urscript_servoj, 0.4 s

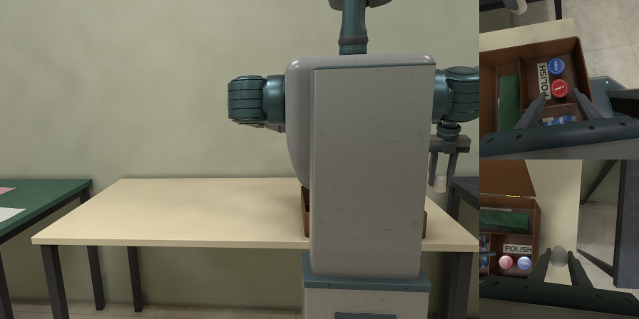R joints 106 74 -122 138 -109 71 -109, 437 -367 150, 18 0 -98, -7 -100 -1, 41. L joints 82 7 -109 122 -120 59 33, 371 -141 77, 0 -37 -93, -100 0 0, 69. Torso joints 756. Base. Camera -833 147 535, 97 13 -23, 12 -99 -4
servoj([1.8497, 1.2850, -2.1266, 2.4023, -1.9046, 1.2458, -1.9042]) # right
rq_move(173) # right
servoj([1.4255, 0.1214, -1.8989, 2.1256, -2.0967, 1.0290, 0.5710]) # left
rq_move(118) # left
set_torso([0.756])
set_base([0.000, 0.000, 0.0000])

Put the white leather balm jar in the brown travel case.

servoj([1.8033, 1.1527, -2.0955, 2.4470, -1.9358, 1.2560, -1.7228]) # right
rq_move(182) # right
servoj([1.5392, 0.3253, -1.8749, 2.2995, -1.9822, 1.0337, 0.5096]) # left
rq_move(122) # left
set_base([0.000, 0.000, -0.0001])
